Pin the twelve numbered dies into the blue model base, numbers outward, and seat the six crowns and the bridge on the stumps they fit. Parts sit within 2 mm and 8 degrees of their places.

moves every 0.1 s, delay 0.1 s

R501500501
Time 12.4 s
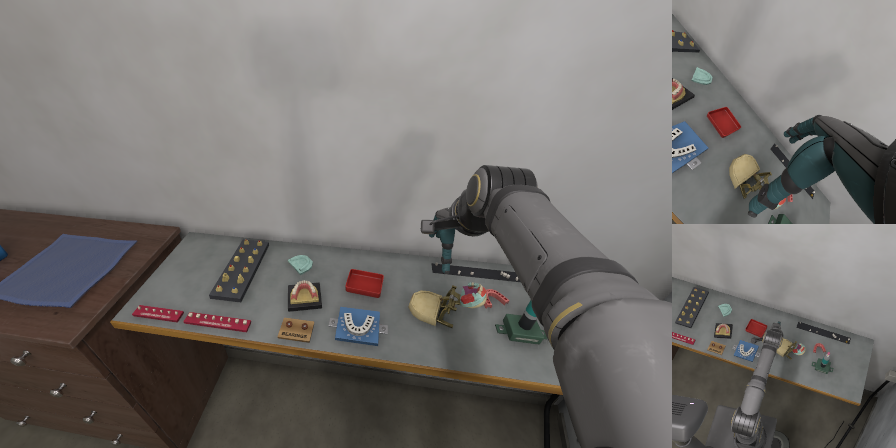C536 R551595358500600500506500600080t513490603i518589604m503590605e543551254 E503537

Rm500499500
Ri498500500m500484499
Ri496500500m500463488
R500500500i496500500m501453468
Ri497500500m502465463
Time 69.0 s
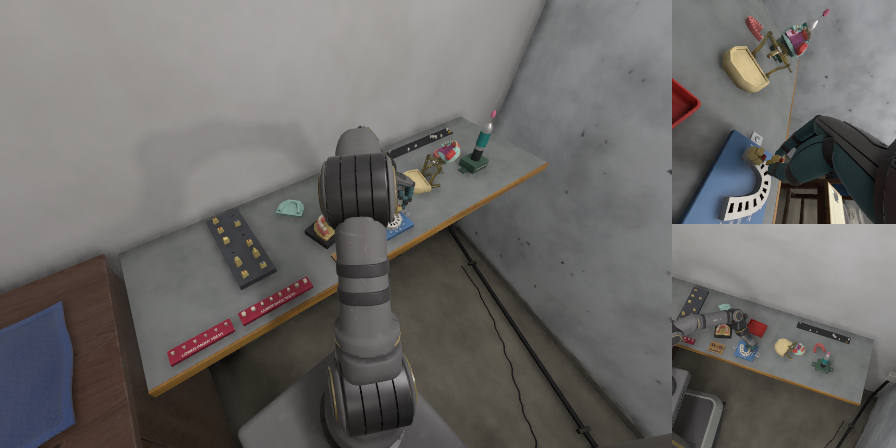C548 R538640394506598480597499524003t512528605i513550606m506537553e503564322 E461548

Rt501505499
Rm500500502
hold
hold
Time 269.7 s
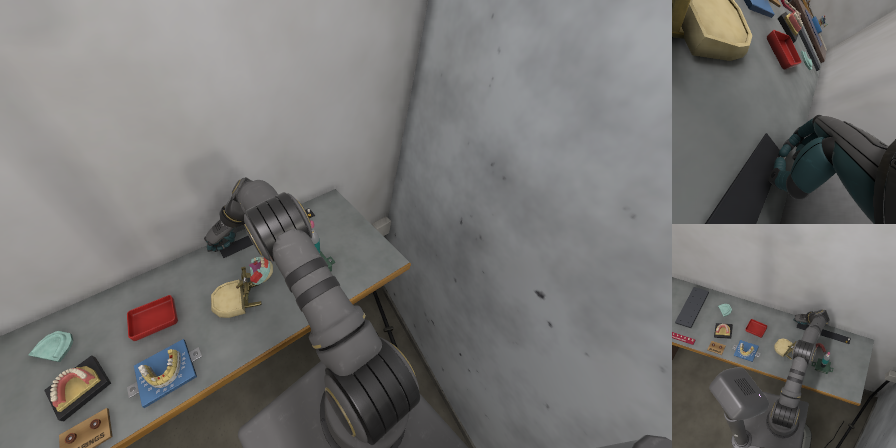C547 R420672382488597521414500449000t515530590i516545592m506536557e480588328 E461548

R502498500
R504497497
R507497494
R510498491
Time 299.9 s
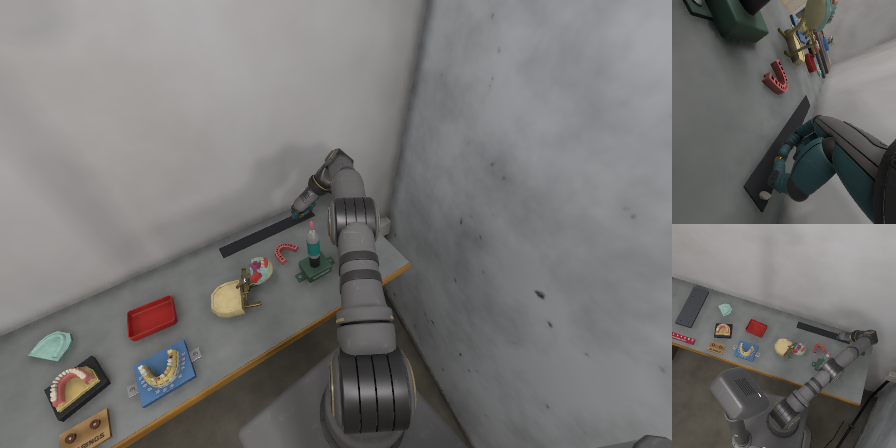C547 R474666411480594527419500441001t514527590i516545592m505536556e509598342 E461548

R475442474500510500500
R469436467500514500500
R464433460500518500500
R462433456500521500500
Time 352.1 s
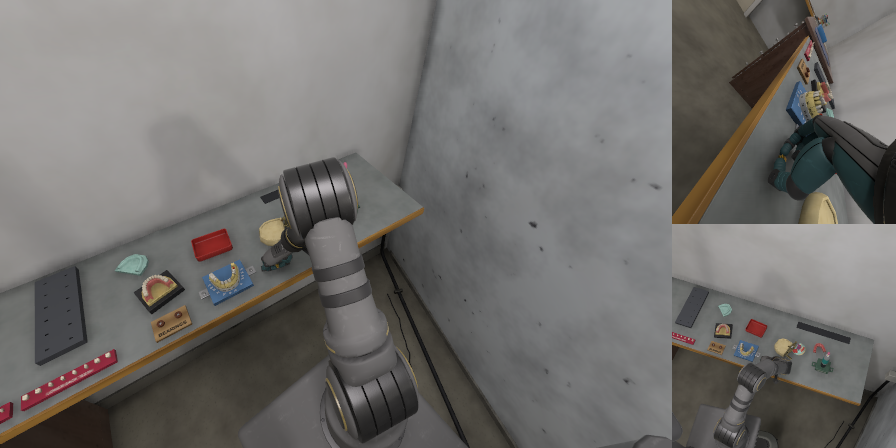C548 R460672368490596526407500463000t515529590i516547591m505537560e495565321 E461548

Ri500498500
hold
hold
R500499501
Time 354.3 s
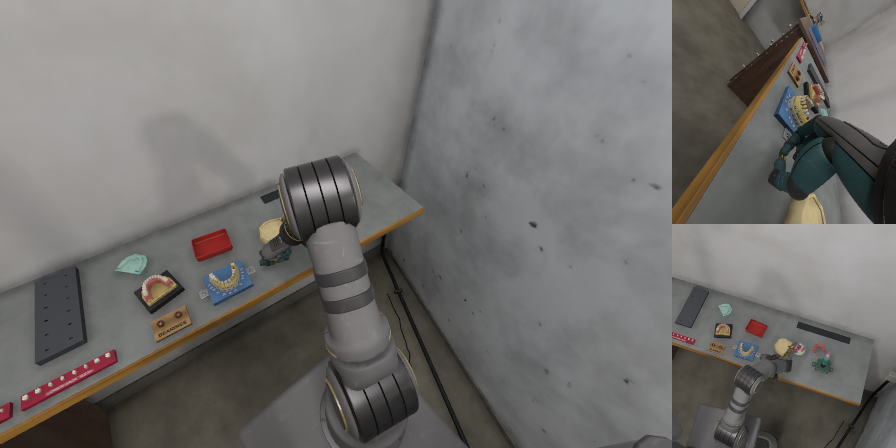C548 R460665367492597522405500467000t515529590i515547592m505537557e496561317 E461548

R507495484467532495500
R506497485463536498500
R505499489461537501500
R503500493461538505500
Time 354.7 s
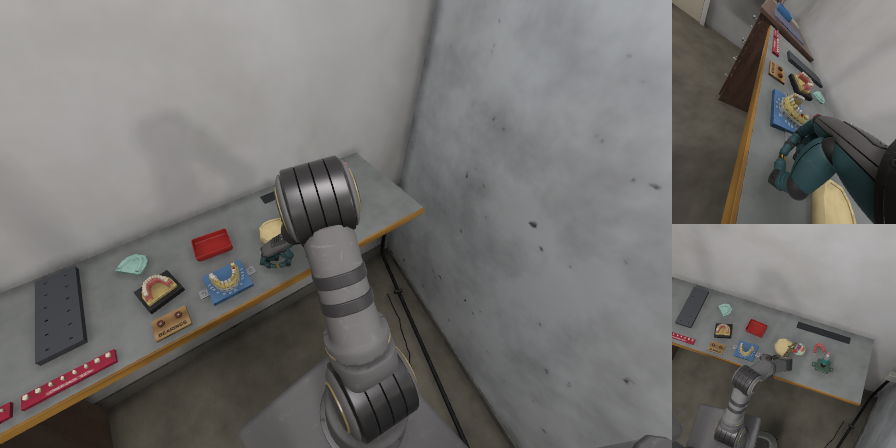C548 R463663361499600493400499497000t514529590i515547592m505537557e495560315 E461548

R501501498462538509500
R498502502463538513500
R494503507464538517500i501497498
R492504511466538520500t501503499i501496498m500500499
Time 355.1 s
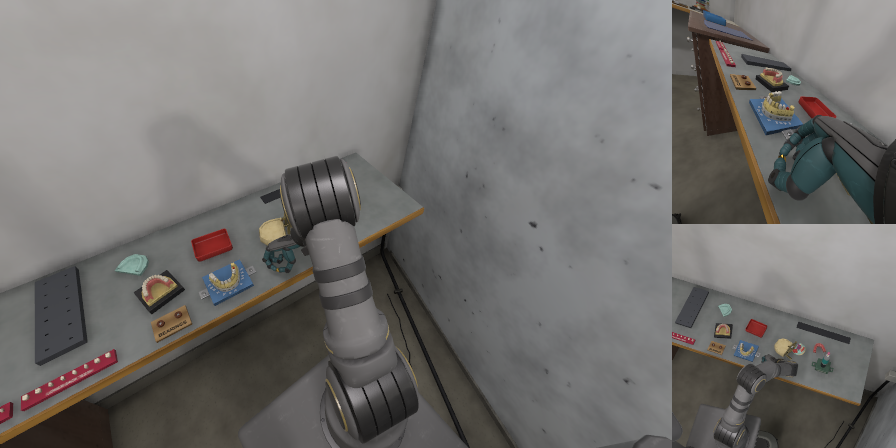C548 R463663359482589457407499537000t514529590i515547592m505537557e496564321 E461548

R490506514470536522500
R490508515475533522500t501504499m500501498e509525524
R491511513481526519500
R493513510487519514500t500503499i500497498m500500499
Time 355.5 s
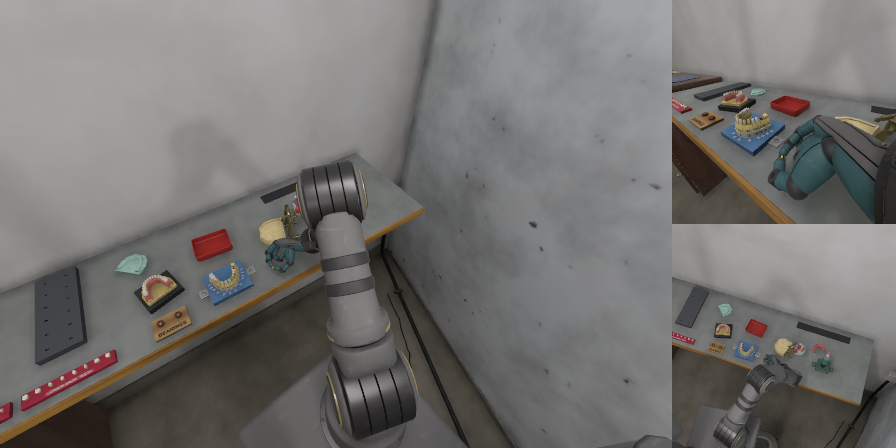C548 R459664362446564445428499569000t515529590i516547592m505537556e499571329 E461548

R495513506493512509500t500502499m500500501
R497512503
Rm500500502
hold
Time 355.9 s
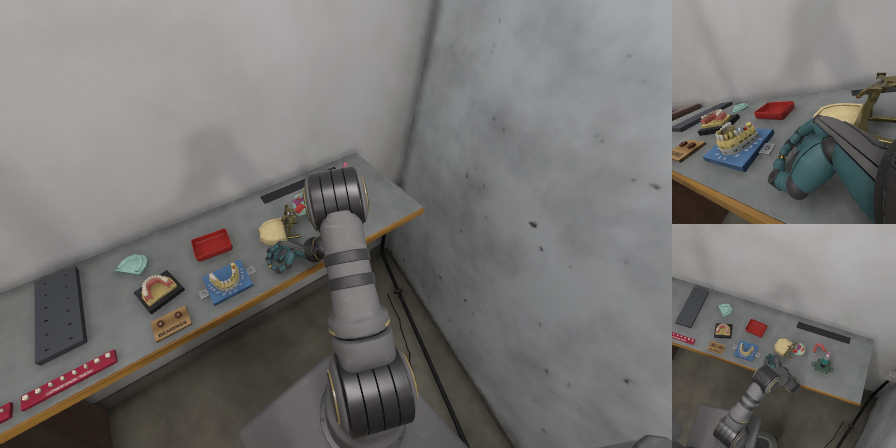C548 R456668364430549449441500581001t515529590i515547591m505537556e501578334 E461548

R500501500500500500500
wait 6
R499500500
hold
hold
R500501500
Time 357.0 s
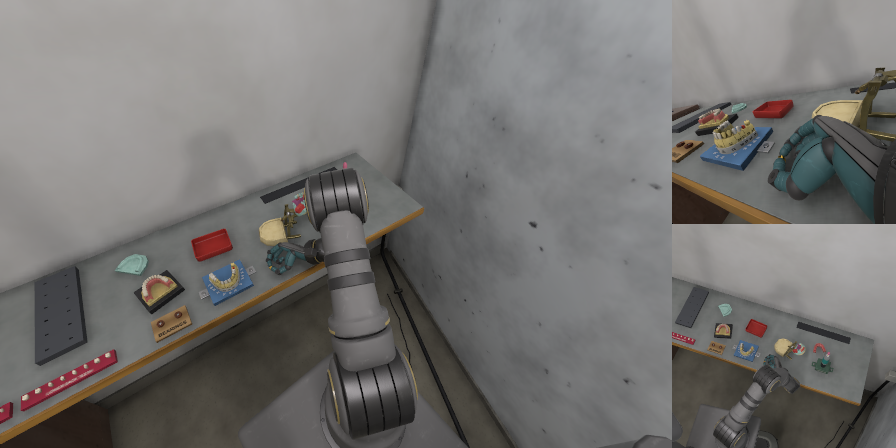C548 R456668364429549449441500581001t515529590i516547591m505537557e500578334 E461548

R500502500
R500504500
R500505500
R500506500
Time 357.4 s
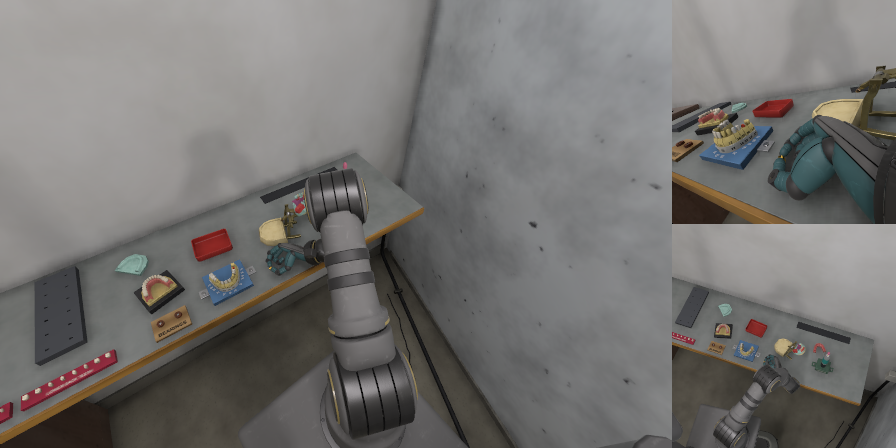C548 R456669364429549449441500581001t515529590i516547591m505537557e500578334 E461548

R500506501
R500505501
R501504501
hold
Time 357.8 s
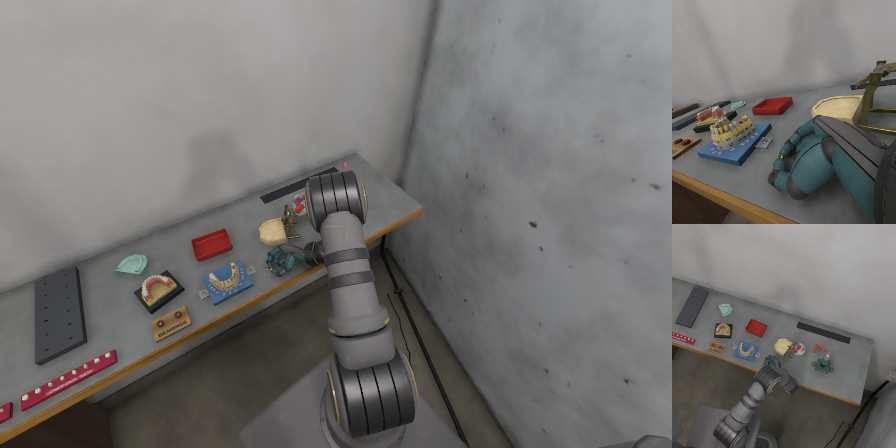C548 R456671364429549449441500581001t515529590i516547591m505537557e500580335 E461548

hold
hold
Rt500504499
Rm500500499
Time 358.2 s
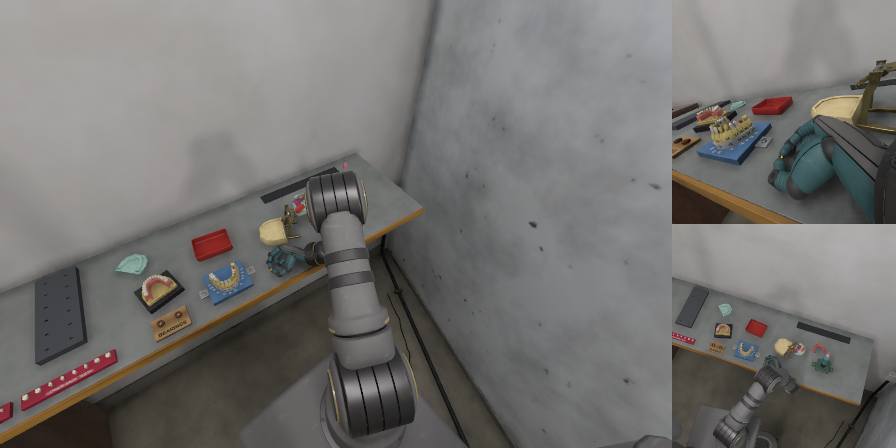C548 R456671364429549449441499581001t515529590i516547591m505537557e500580335 E461548

R501501501
Rt501504498i501496498m500500498
hold
hold
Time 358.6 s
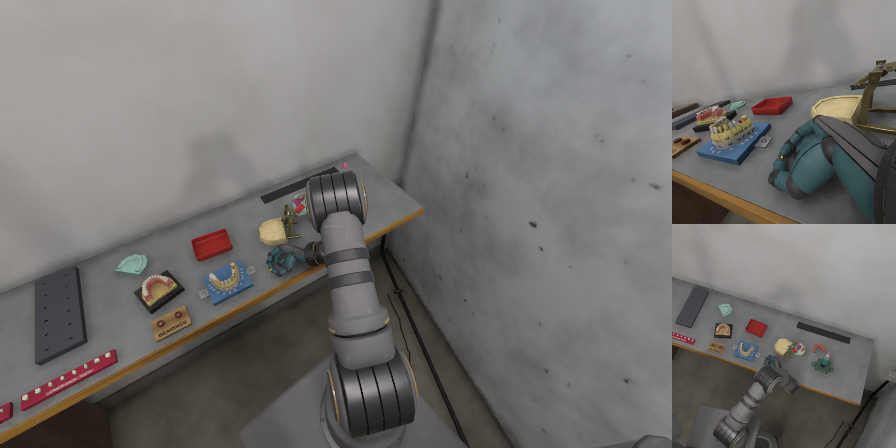C548 R456671365429549449441499581001t515529591i516547591m505537556e500580335 E461548

Rt500502499i500498499
Rt499500500i499500500m500500501
Rt500499500i500501500
Rt500498500i500502500
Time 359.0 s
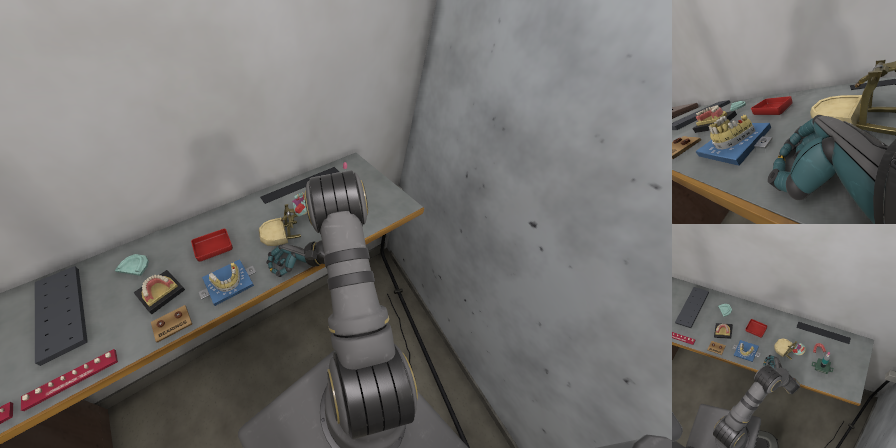C548 R456671364429549449441499581001t515529591i515547592m505537556e500580335 E461548

Rt500497500i500503500
Rt500497500i500503500
Rt500496500i499506500m500500502
Rt500498500m500499504
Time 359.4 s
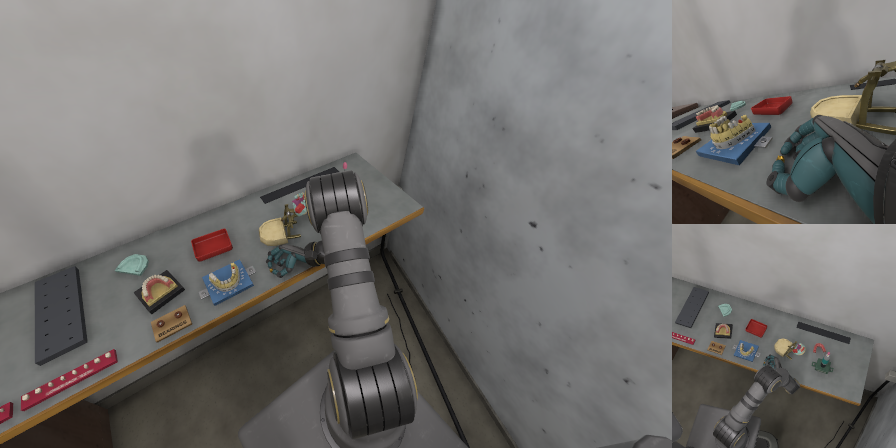C548 R456671365429549449441499581005t515526591i515550592m505537556e500580335 E461548

Rm500499505
Rm501499505
Rm501500505
Rm500501504
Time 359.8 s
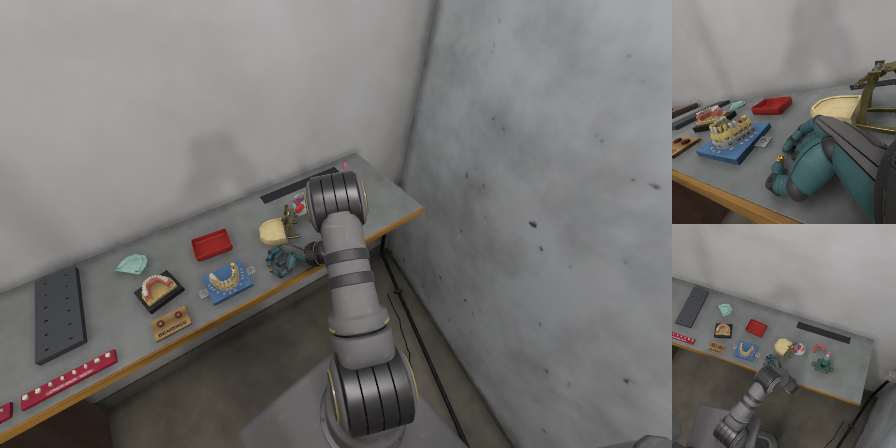C548 R456671365429549449441499581008t515524591i515555592m505535561e500580335 E461548

Rm500502504
hold
Rm500502502
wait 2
R500499500i500499500m500500499
R500496500
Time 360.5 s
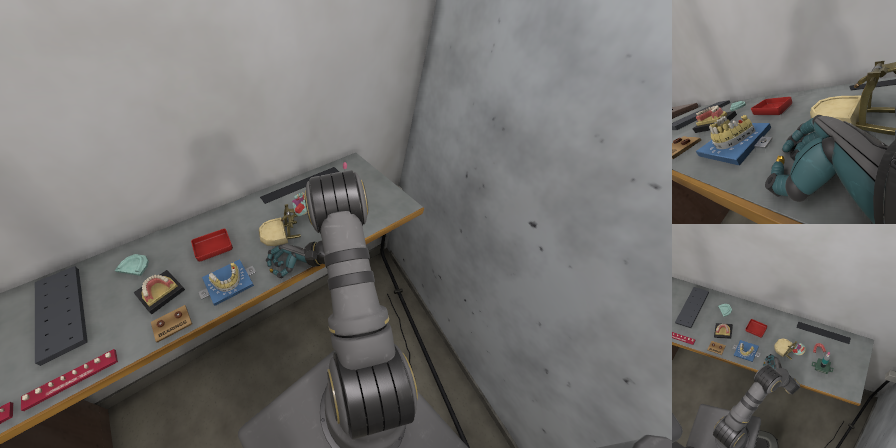C548 R456671365429549449441499581009t515524591i515555592m505537564e500580335 E461548

R500490500501500497500m500500499
R500485500504500494500m500500499
R500482500509500487500m500500499
R500484500514499480500
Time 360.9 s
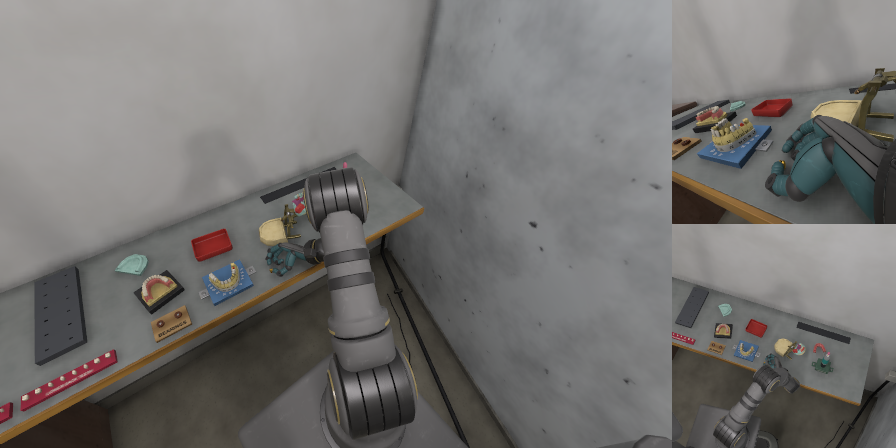C548 R456668364431553450441500581008t515524591i515554592m505537563e500577333 E461548

R500488500520499472500
R499492500525499465500
R499495500529500461500
R499497499530500459500
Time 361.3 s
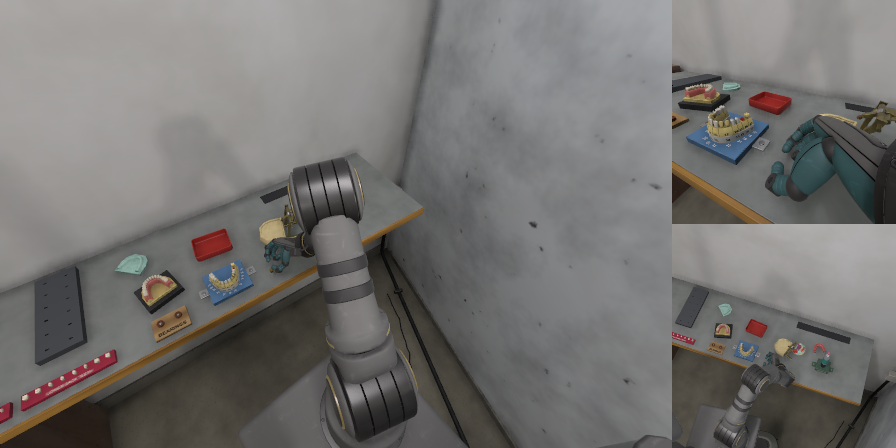C548 R457666365450579464441500581008t515524591i515554592m505537563e497566323 E461548

R499498499528500462500
R500500498525499465500
R501501498519499472500
R501501498513500480500
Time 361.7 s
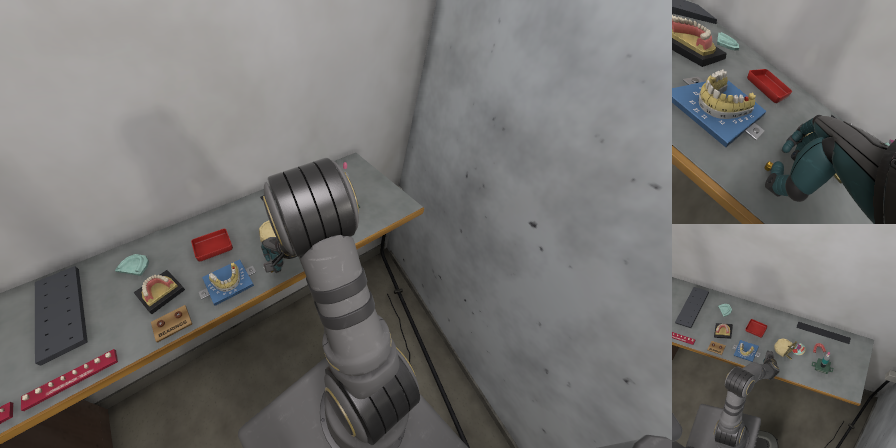C548 R457666366486599491440499580008t515524591i515554592m505537563e494557309 E461548

R501500498508500488500
hold
hold
R500500501
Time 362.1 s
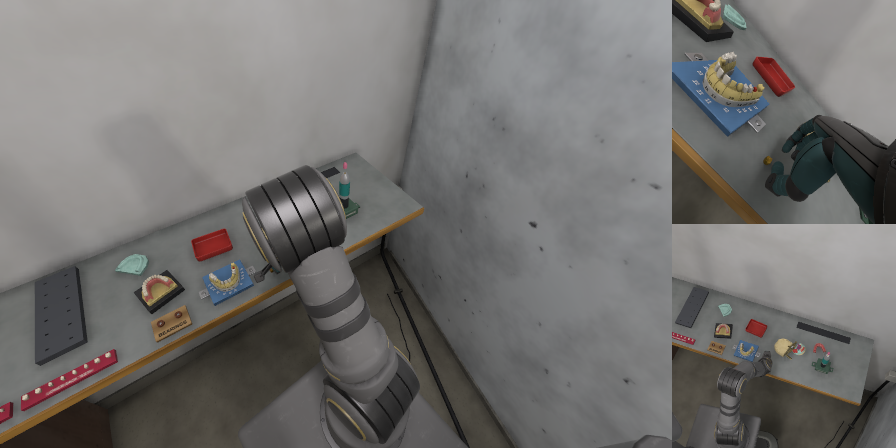C548 R458666365499600500440500580008t515524591i515554592m505537563e490555303 E461548

hold
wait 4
R499502500
R498505500500501500500
R497511500500502500500
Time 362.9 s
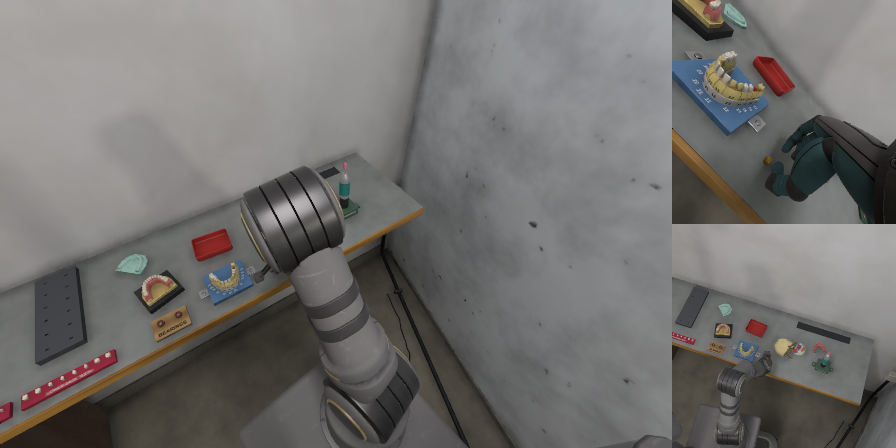C548 R458666365500600500440500580008t515524591i515554592m505537563e490555303 E461548

R496515500
R497516499
R498513500500501500500
R499508500
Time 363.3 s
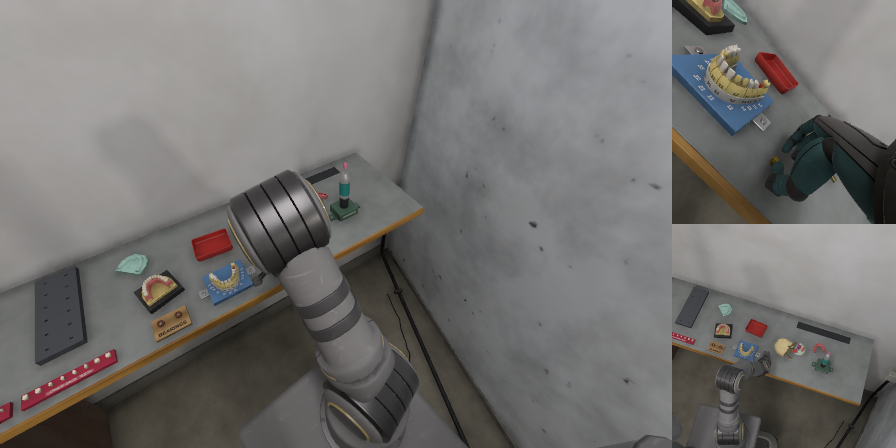C548 R457670365500600500442500581008t515524591i515554592m505537563e485558304 E461548

hold
hold
hold
hold
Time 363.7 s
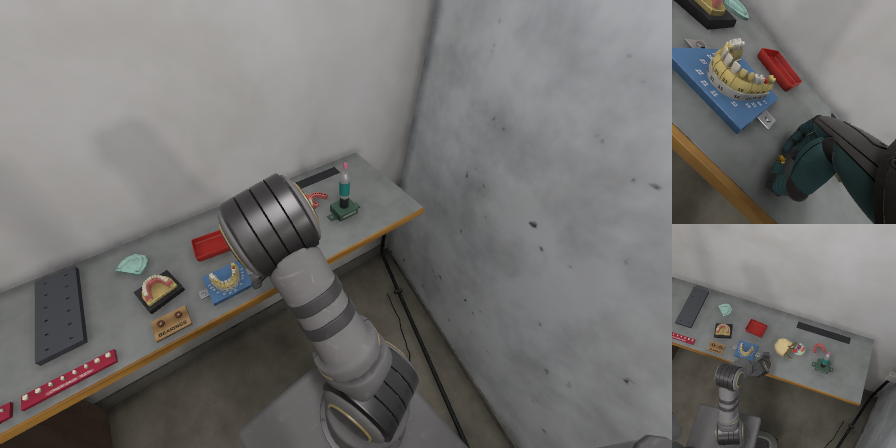C548 R457672365500600500442500582008t515524591i515554592m505537563e483559305 E461548

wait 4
Rt500505500i501495500
hold
Ri501495500
Ri500495500
Ri500495500
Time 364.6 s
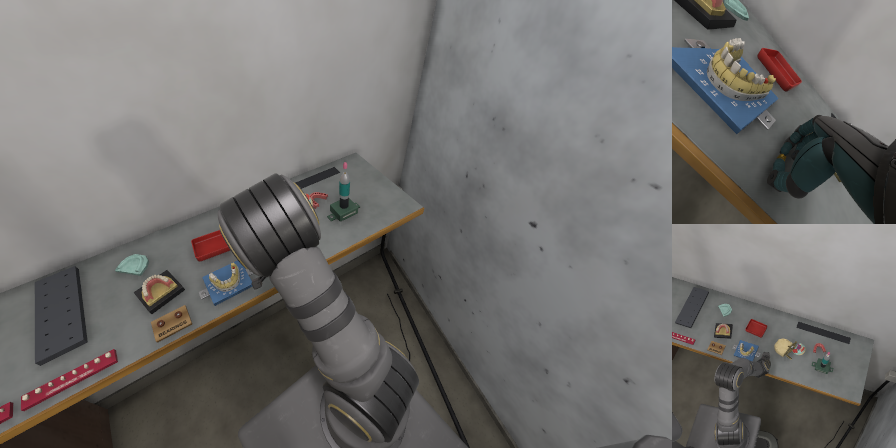C548 R457672365500600500442500582001t515529591i516549592m505537563e483559305 E461548

Rt500498500i500499500
Rt500501498i500498498m500500499
Rm500500497
Rt501504498i501497498
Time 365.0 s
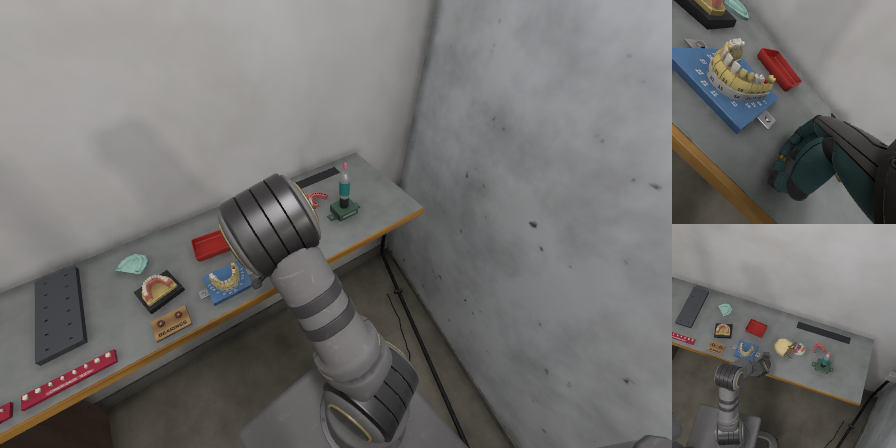C548 R457672365500600500442500582001t515528590i516547591m505536562e483559305 E461548

Rt500503499m500500497
Ri500497499m500500497
Ri500497499
Rm500500498
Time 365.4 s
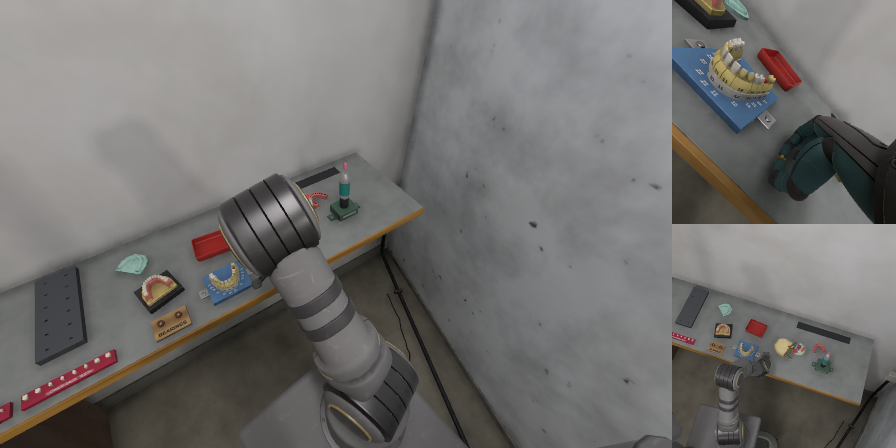C548 R457672365500600500442500582001t515528590i516547591m505537558e483559305 E461548

Rm500500498
hold
R501499500
R501496500
R500490500500499500500
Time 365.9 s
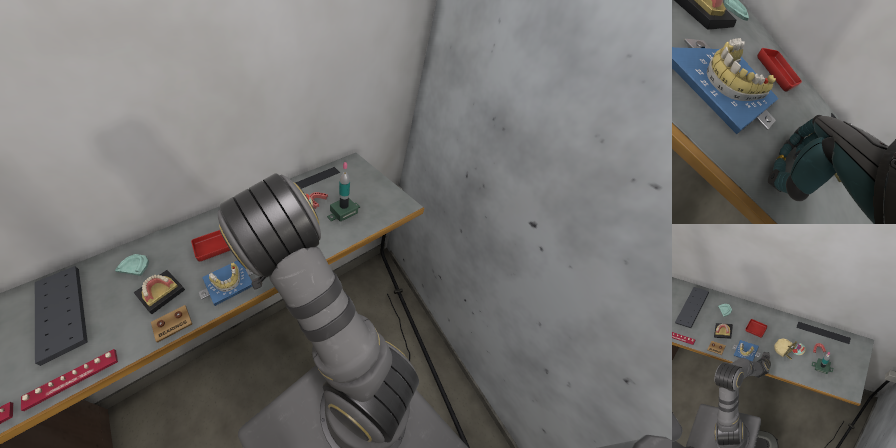C548 R457672365500600500442500582001t515528590i516547592m505537556e483559304 E461548

R498484500500497500500
R494479499500491500500
R489476498500483500500
R482475498500473500500
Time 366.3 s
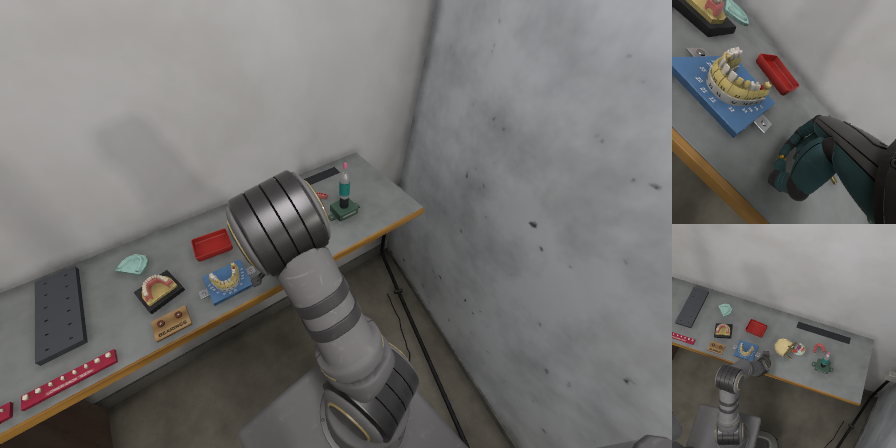C548 R456668365500600500440500580001t515528590i516547592m505537556e487557303 E461548

R475476497500462500500
R471478495500454500500
R469481493499449500500
R469484492499448499500
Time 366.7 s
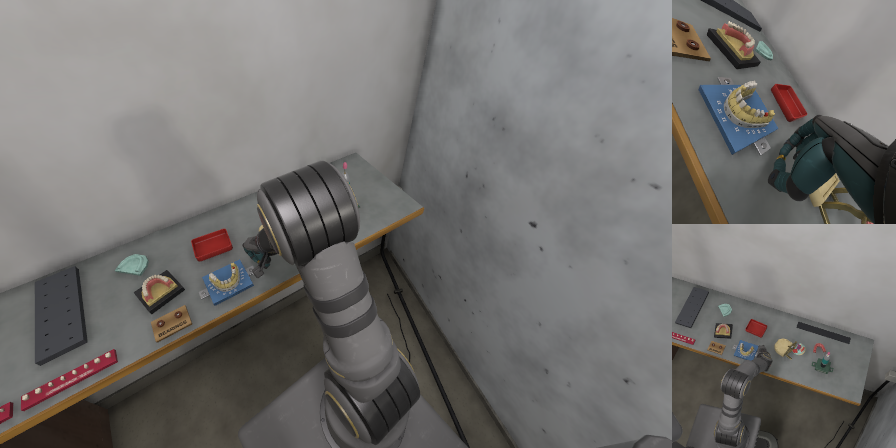C548 R449661364499600501417499556001t514528590i516547592m505537556e494555305 E461548

R470486492499447499500
R471490493500451499500
R475496494500456500500
R480503495500466500500
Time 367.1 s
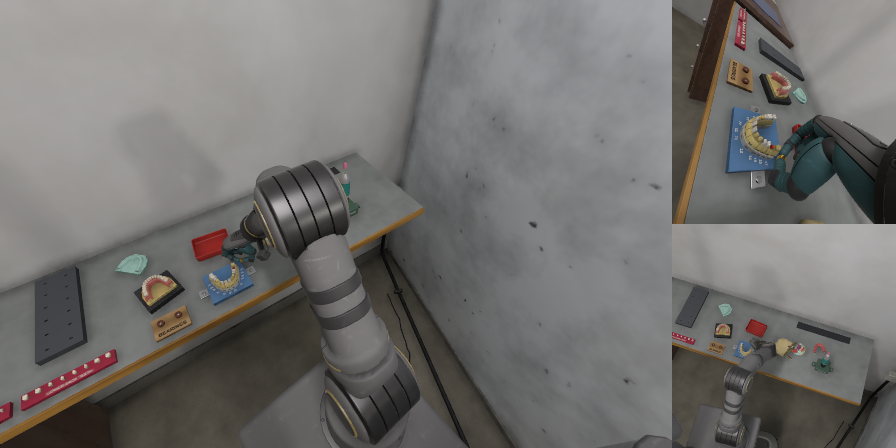C548 R439656362500600500400500504001t514528590i516547592m505537556e491558310 E461548

R486510497499477500500
R492513498500487500500
R496513499
R498510500500497501500
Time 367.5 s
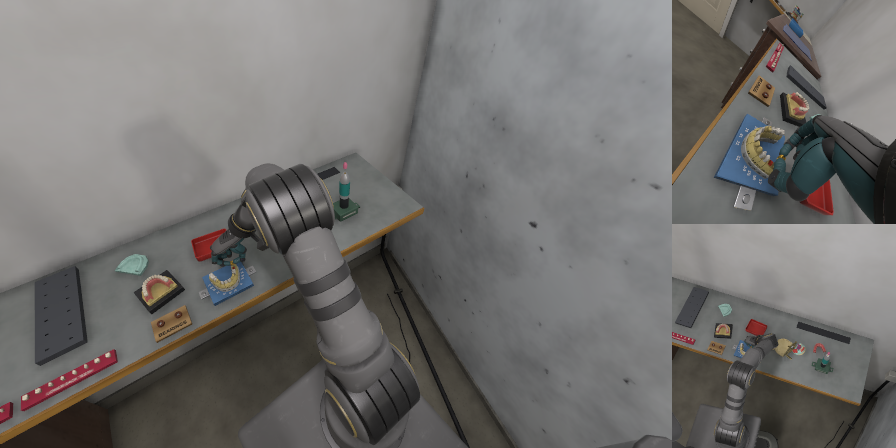C548 R434658360500600500403500474001t514528590i516547592m505537556e487564315 E461548

hold
hold
R501500501500500500500
hold
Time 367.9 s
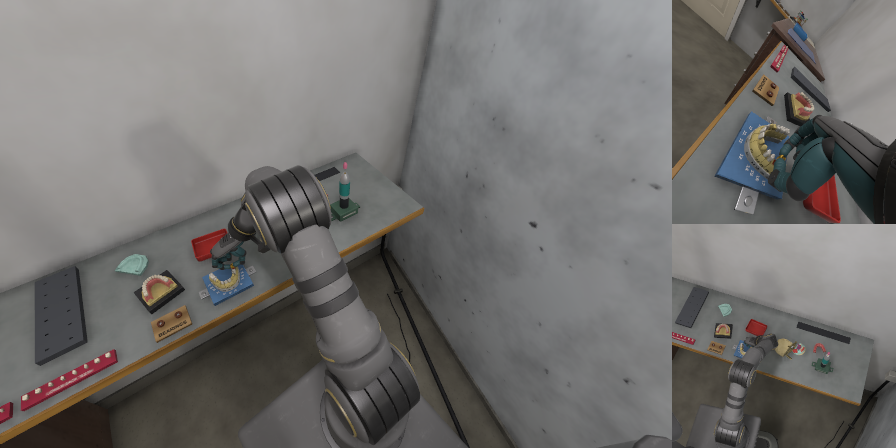C548 R434660360499600500404499471001t514528590i516547592m505537556e486565316 E461548

hold
hold
R500500500
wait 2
R500501500
R501502500
R501503500
R501504500
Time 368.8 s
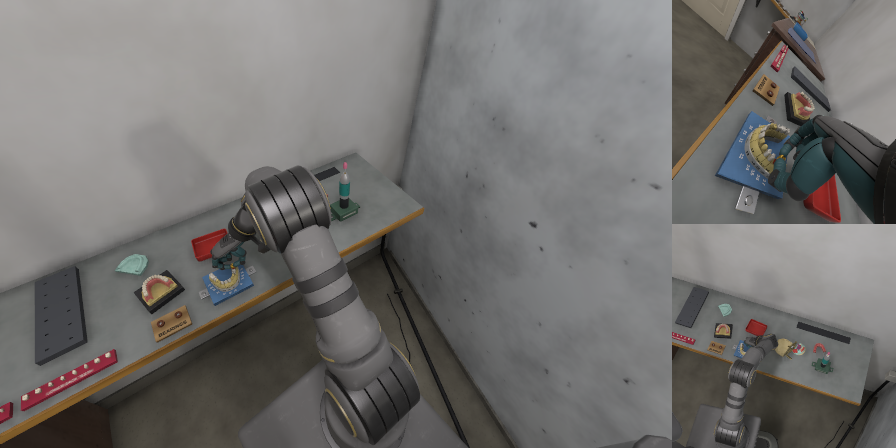C548 R434661360500600500404500472001t514528590i516547592m505537556e486565316 E461548

hold
hold
hold
hold
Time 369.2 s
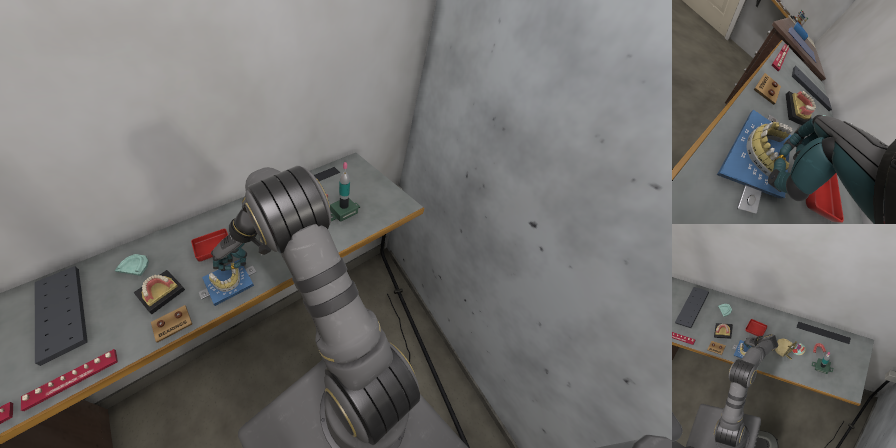C548 R434662360500600500404500472001t514528590i516547592m505537556e486565317 E461548

hold
R500500501
R500501501
hold
R500501500
R500501500
hold
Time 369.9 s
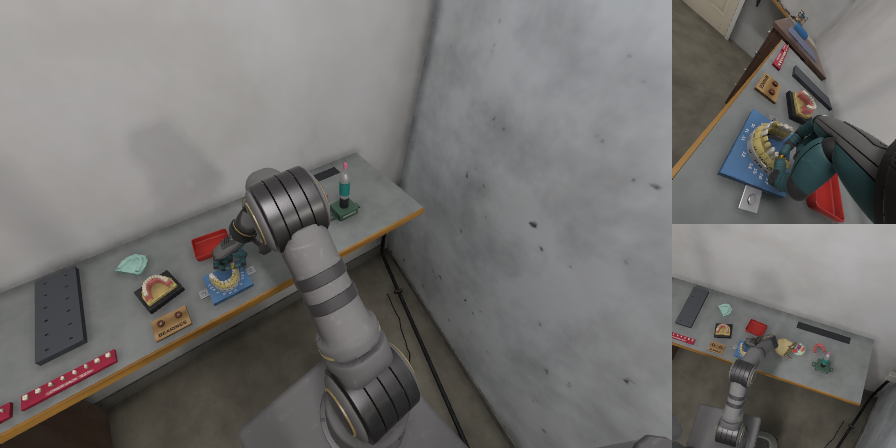C548 R434662360500600500404500472001t514528590i516547592m505537556e486566317 E461548

hold
hold
Rt501502500
Rt500501500i500499500
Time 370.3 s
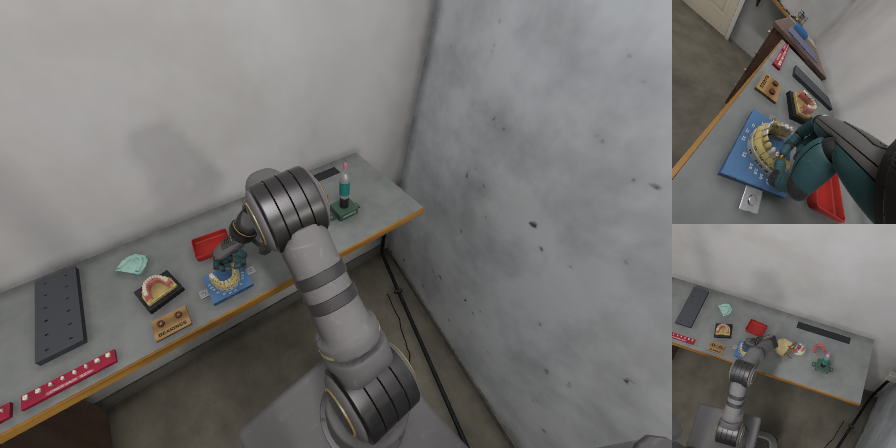C548 R434662360500600500404500472001t514528590i516547592m505537556e486566317 E461548

Rt500499500i500501500
Ri500502500
Rt500498500i500502500
Rt500497500i500503500
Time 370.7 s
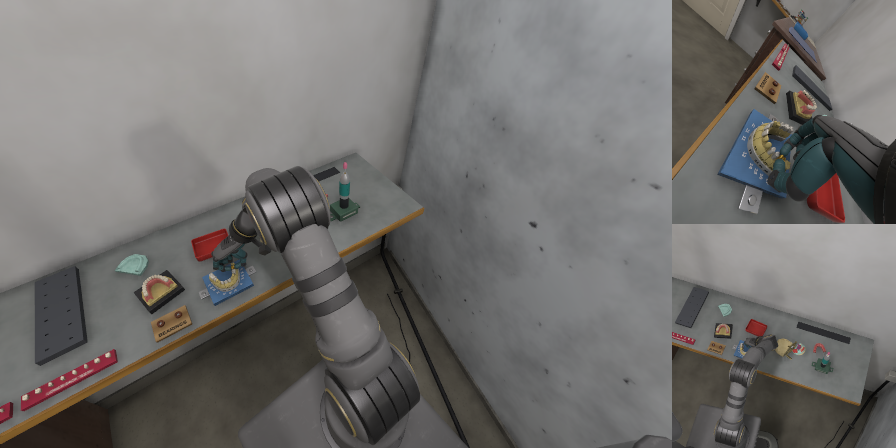C548 R434662360500600500404500472002t515527590i515548592m505537556e486566317 E461548

Rt500496500i499505500m500500501
Rt500498500i499505500m500500503
Rm500500505
Rm500500505
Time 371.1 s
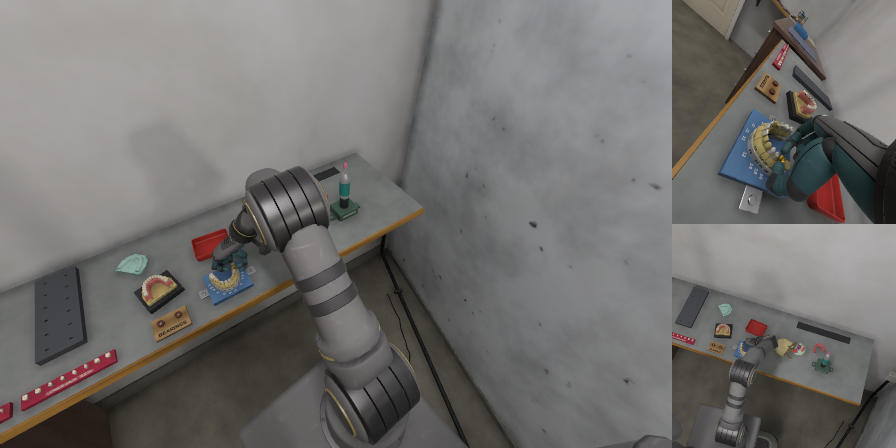C548 R434662360500600500404500472007t514524590i515552592m505536557e486566317 E461548

hold
hold
R500497500t499495501i499506500m500500501
R501493500t499493501i499507499
